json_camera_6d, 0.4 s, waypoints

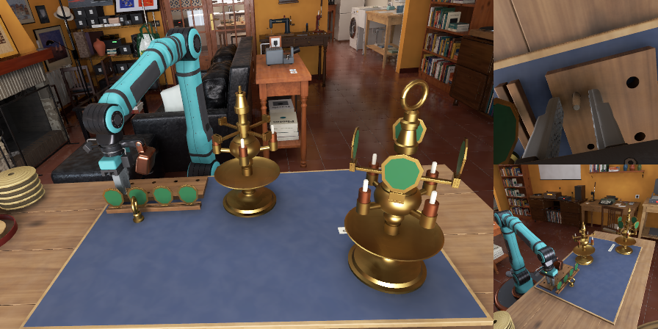R -377 71 998, 7 88 48, 6 -48 87, 28. Base. Camera 1405, -8 -88 -47
{"arm": {"position": [-0.377, 0.071, 0.998], "rotation": [-0.996, 0.033, 0.083, 0.057, -0.481, 0.875], "gripper": 0.028}, "base": [0.000, 0.000, 0.000]}

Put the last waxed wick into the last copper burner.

{"arm": {"position": [-0.376, 0.075, 1.001], "rotation": [-0.995, 0.041, 0.087, 0.057, -0.482, 0.874], "gripper": 0.007}, "base": [0.000, 0.000, 0.000]}
